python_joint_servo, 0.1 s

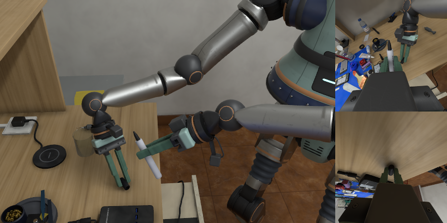R joints 45 21 13 37 36 -92 79, 536 -348 17, 11 51 -85, -97 24 2, 15. L joints 77 -12 -101 62 -138 28 -148, 525 -265 174, 49 -68 -55, -87 -43 -24, 14. Torso joints 359. Camera 892 135 697, -60 -53 -60, -66 75 0
right.servo_j([0.780, 0.374, 0.229, 0.644, 0.627, -1.614, 1.374])
right.gripper.move(0.015)
left.servo_j([1.342, -0.203, -1.762, 1.077, -2.403, 0.484, -2.585])
left.gripper.move(0.014)
torso.move(0.359)

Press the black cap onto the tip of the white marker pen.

right.servo_j([0.769, 0.380, 0.235, 0.731, 0.631, -1.678, 1.412])
right.gripper.move(0.001)
left.servo_j([1.342, -0.203, -1.762, 1.079, -2.404, 0.485, -2.584])
left.gripper.move(0.000)
